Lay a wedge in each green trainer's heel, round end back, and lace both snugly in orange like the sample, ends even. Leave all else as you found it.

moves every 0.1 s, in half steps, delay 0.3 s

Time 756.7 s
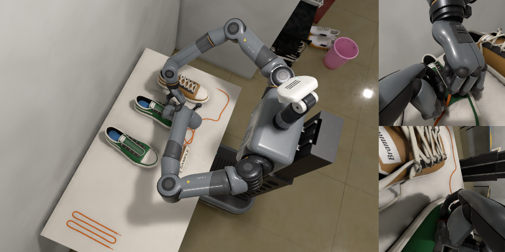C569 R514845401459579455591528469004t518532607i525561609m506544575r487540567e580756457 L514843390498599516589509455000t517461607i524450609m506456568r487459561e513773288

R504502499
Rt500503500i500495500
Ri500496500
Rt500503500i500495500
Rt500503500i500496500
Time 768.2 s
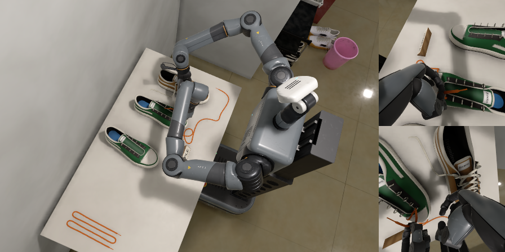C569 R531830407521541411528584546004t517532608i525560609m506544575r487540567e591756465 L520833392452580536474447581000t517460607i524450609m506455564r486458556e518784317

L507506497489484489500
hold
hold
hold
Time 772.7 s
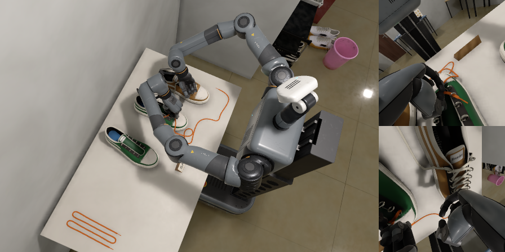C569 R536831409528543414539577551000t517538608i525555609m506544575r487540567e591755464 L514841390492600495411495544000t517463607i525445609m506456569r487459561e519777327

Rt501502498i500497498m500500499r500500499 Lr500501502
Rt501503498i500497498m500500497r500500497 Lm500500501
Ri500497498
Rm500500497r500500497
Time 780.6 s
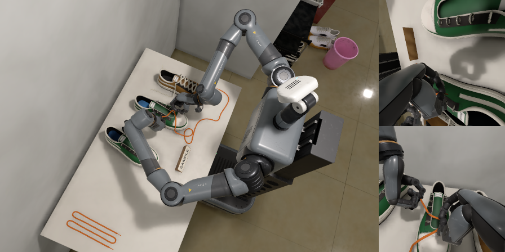C569 R520831391468588466423497564000t517540607i524551609m506544568r487541560e587747462 L495834384508558581455429555000t517461608i524450609m506456569r487460561e517783282

L497474510534536532500m500500497
L498476511532536533500m500500497
Ri500499499 L499476513532536533500m500499498r500499499
L501478514533536530500
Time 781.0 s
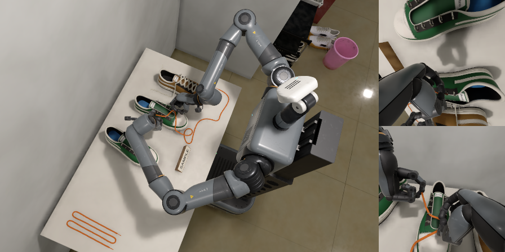C569 R520831391468588466423497564000t517540607i524551609m506544568r487541561e587747462 L494827386522538590493409541000t517461608i524450609m506456565r487459557e520784275

L504478516533536530500r500498499
L505478518533536530500
L505480518531536531500
L503482518532536533500
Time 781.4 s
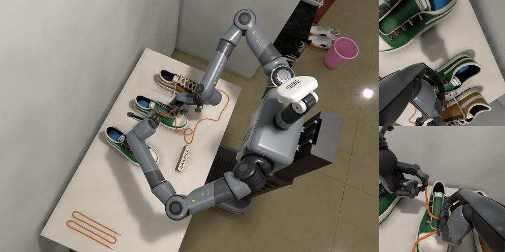C569 R519831391468588466423497564000t517540607i524551609m506544568r487541561e587747462 L495822389537525589520404519000t517461608i524450609m506455564r486458557e522787272

L503480518534536532500
L505484518531532529500
L504490511520520518500
hold
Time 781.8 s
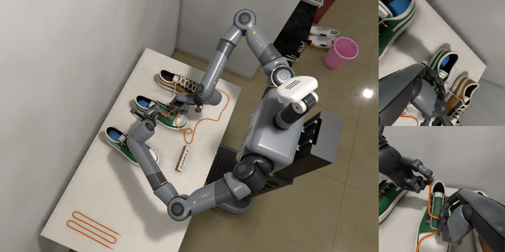C569 R519831391468588466423497564000t517540607i524551609m506544568r487541561e587747462 L496817392556516581543410488000t517461608i524450609m506455564r486457556e525793273

hold
hold
hold
hold
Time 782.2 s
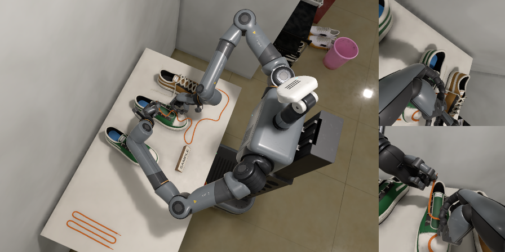C569 R519831391468588466423497564000t517540607i524551609m506544568r487541561e587747462 L497816394562513577548416476000t517461608i524450609m506455564r486457556e526796275

hold
hold
hold
hold
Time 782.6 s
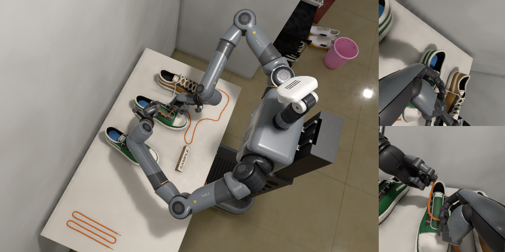C569 R520831391468588466423497564000t517540607i524551609m506544568r487541561e587747462 L497816394562513578548416476000t517461608i524450609m506455564r486457556e526796275

R494496502484516502500t500500499i500500499m500500501r500500501
R490494506465532505500t500496500i500504500m500500503r500499503e515518511
R488492509457538506500t500492500i501509500m500500505r500499505e517522511
R488492507457536506500t500492501i501510501m500500505r500499505
R488492507458536503500m500500504
R488492507458538503500i500503500
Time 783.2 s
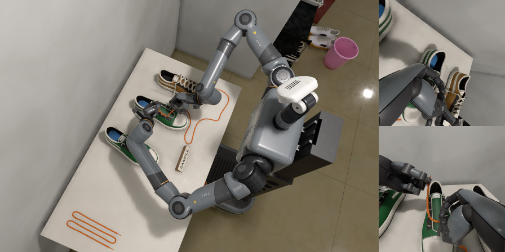C569 R517829392456577454439512578000t517535607i525557608m506544572r487540564e590750464 L497816394562513578548416476000t517461608i524450609m506455564r486457556e526796275

R487492505459538505500
R487494505459538505500t501500500i500499500
R489494504457538506500t501501500
R488492502457536506500
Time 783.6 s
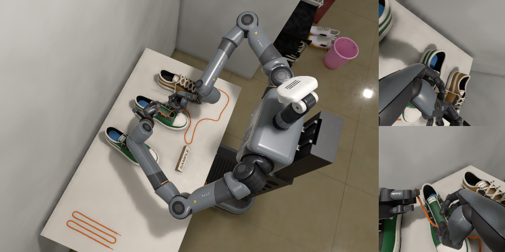C569 R514827393442562447458533584005t516531608i525562609m506544575r487540567e593756466 L497816394562513578548416476000t517461608i524450609m506455564r486457556e526796275

R488492502459536505500
R488492502459538505500
R487492501459538505500e499524498
R487494501461534504500
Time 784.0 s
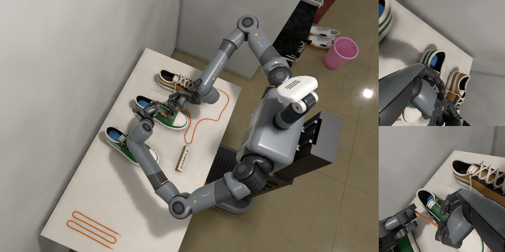C569 R510825394423540450482561577004t517532608i525561609m506544575r487540567e596763467 L497816394562513578548416476000t517461608i524450609m506455564r486457556e526796275

R492496501475520503500
R498498501
hold
R502500499500500500500
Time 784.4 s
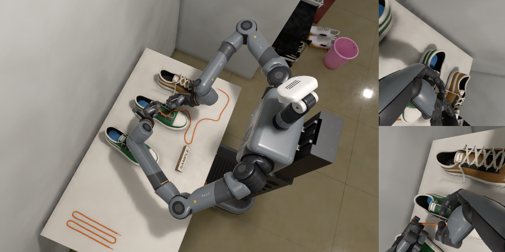C569 R508823394413527459494577563004t517532608i525561609m506544575r487540567e596767466 L497816394562513578548416476000t517461608i524450609m506455564r486457556e526796275

R500500500
R497500499
R486504492
R473508487
R468510483
R468508484
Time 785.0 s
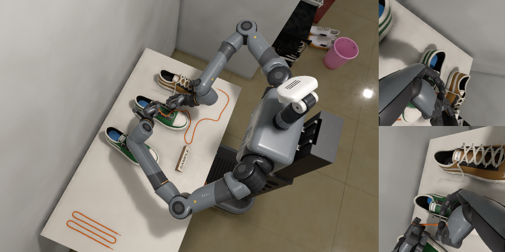C569 R507823394413527459494577563004t517532608i525561609m506544575r487540567e595768466 L497816394562513578548416476000t517461608i524450609m506455564r486457556e526796275

R473508487
R479506489
R488504492
R497500497
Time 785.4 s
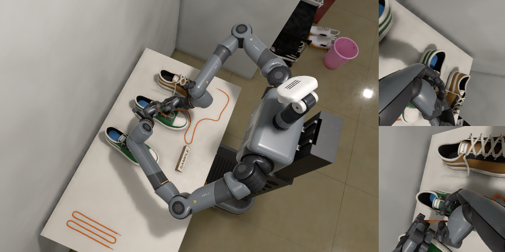C569 R500825391413527459494577563004t517532608i525561609m506544575r487540567e589771462 L497816394562513578548416476000t517461608i524450609m506455564r486457556e526796275

hold
hold
Rt500504500i500495500
R500500500
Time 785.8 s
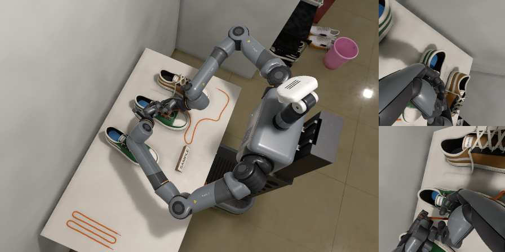C569 R498826390413527459494577563004t517532608i525561609m506544575r487540567e588772461 L497816394562513578548416476000t517461608i524450609m506455564r486457556e526796275

Rt500504500i500495500
Rt500503500i500495500
Rt500503500i500495500
Rt500503500i500495500
Rt500504500
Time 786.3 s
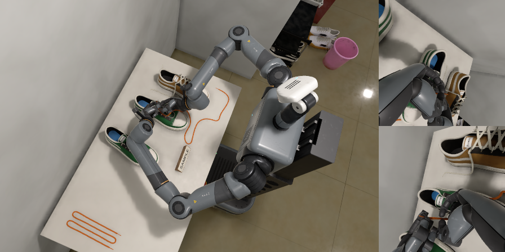C569 R498826390413527459494577563000t517536608i525556609m506544575r487540567e588772461 L497816394562513578548416476000t517461608i524450609m506455564r486457556e526796275

R501502497t500504500i500495499
R501504497t500505499
Rt500501499i500498499
Rt501504498i500496497m500500499r500500499
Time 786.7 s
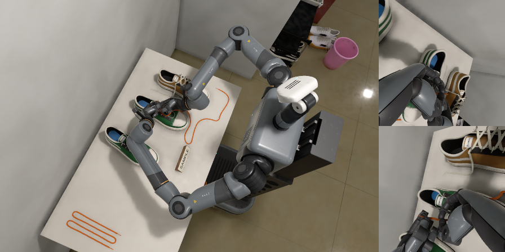C569 R498826389413527459494577563000t517539608i524551610m506544575r487540567e588772461 L497816394562513578548416476000t517461608i524450609m506455564r486457556e526796275

Rt501507496i500494495m500500497r500500497
hold
Rm500500497r500500497 Lt501496498i499504497m500500501r500501501
Rm500500497r500500497 Lt501500498i500499498m500501505r500502504
Rm500500497r500500497 Lt501505499i501492499m500502508r500501507
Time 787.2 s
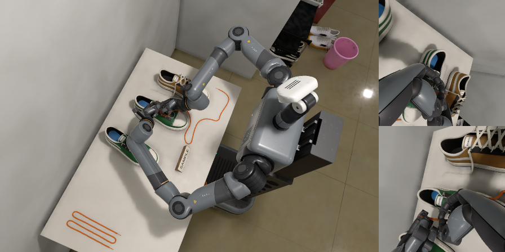C569 R498826389413527459494577563000t517539608i524551610m506544572r487540564e588772461 L497816394562513578548416476000t517460608i524450609m506455564r486457556e526796274

Rm500500497r500500497 Lt501507500i501490500m500500506r500502509
Rm500500497r500500497 Lt501507501i501491501m500500506
Rm500500497 L502502499i500496501m500500505r500501504
Rm500500497r500501498 Lt500502500i500499500
Rm500500497r500501498
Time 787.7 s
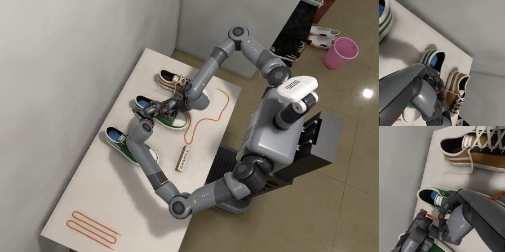C569 R498826389413527459494577563000t517539608i524551610m506544568r487540560e588772461 L497816394562513578548416476001t518466608i525440609m506456571r487460565e526796275

L496500491498500501500
Rm500501498r500501499 L488500475495500498500
R506500500501510491500 L488504458484502493500
R518502495501526474500r500502499 L499514447472504487500
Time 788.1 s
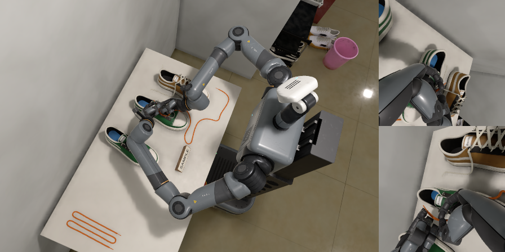C569 R498826389413527459494577563000t517539608i524551610m506544565r487541558e588772461 L497816393562513578548416476003t518468608i525439609m506457575r487460567e526795274

R527502492500536461500 L512522442460504481500
R529502491501538459500 L521528438452504476500
R528504494501540459500 L527532442447504473500
R526504494500540457500 L531536454445504474500
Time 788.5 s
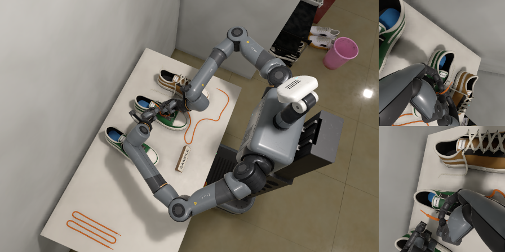C569 R501827389412538470512577563000t517539608i524551610m506545564r486543557e582773457 L496819384564521574542410489003t518468608i525439609m506457575r487460567e524789270

R526508494500540457500 L535540469443504475500
R523510493499540458500 L538544483445506474500
R524514495499540458500e464498456 L539548491445506474500
R525518497501540459500e463478459 L541548495446506476500
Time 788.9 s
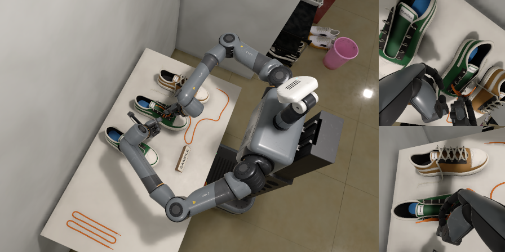C569 R507829388423564494552567553000t517539608i524551610m506545564r486543556e573775448 L502826372571535562524406525003t518468608i525439609m506457575r487460567e520783274

R523518498501540459500e463468459 L533536496457504482500
R522520496499540460500e468472461 L516516498479502491500
R516514496498530468500e478482470
R508506499501514485500e490492485 L502500499
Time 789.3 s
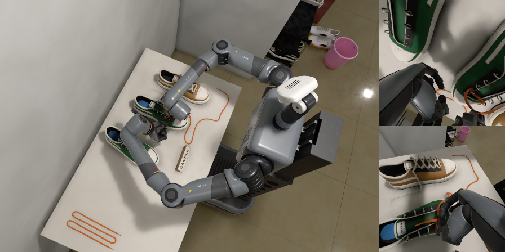C569 R514833388448585514583546532000t517539608i524551610m506545564r486543556e565772439 L511837369580542544509420560003t518468608i525439609m506457575r487460567e516784287

R503502501500504496500
R501500502
hold
hold
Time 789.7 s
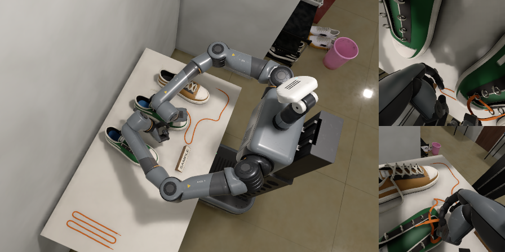C569 R517836388468592521594529516000t517539608i524551610m506545564r486543556e562769435 L512838369581542541507423563003t518468608i525439609m506457575r487460567e516784288

hold
hold
hold
hold
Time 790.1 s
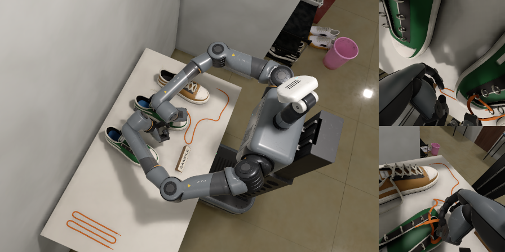C569 R517836388468593521594529516000t517539608i524551610m506545564r486543556e562770435 L512838369581542541508423563003t518468608i525439609m506457575r487460567e516784288

R502506499500510500500e497494497
R502512499500520500500e497490497
R500514500500524500500e499498498
R500514500500524500500
R502508499500516500500
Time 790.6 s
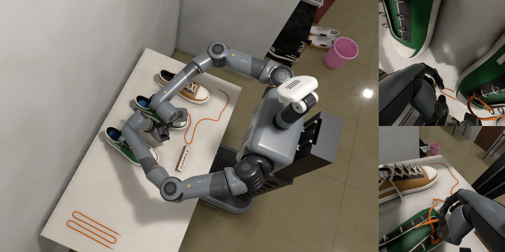C569 R517837388469592523595529511000t517539608i524551610m506545564r486543556e562768434 L512838369581542541508423563003t518468608i525439609m506457575r487460567e516784288

R502502499
hold
R500500500
hold
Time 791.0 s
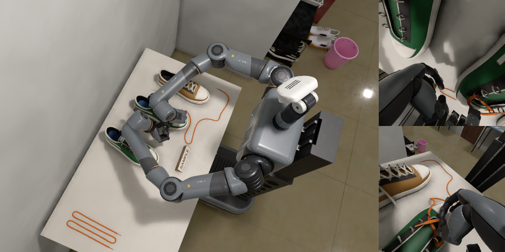C569 R517839388473592527596529497000t517539608i524551610m506545564r486543556e562770434 L512838369581542541508423563003t518468608i525439609m506457575r487460567e516784288

hold
R497500499495500498500
R497500497494500496500
R497500499497500497500
hold
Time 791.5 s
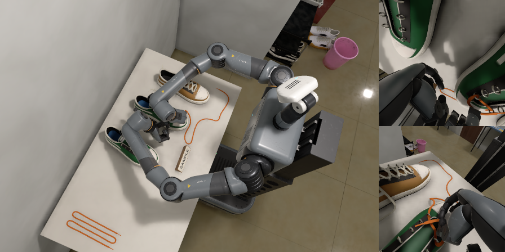C569 R517839388474593525596528497000t517539608i524551610m506545564r486543556e562770434 L512838369581542541508423563003t518468608i525439609m506457575r487460567e516784288

hold
R499496498
R499494496
R499496496
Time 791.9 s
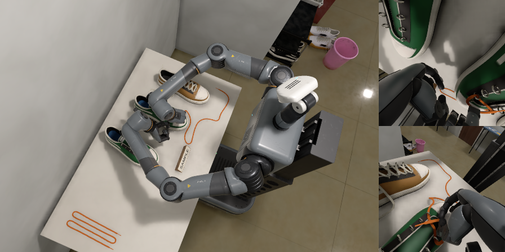C569 R517839387475594524596527497000t517539608i524551610m506545564r486543556e562770434 L512838369581542541508423563003t518468608i525439609m506457575r487460567e516784288

hold
hold
R500500500
hold
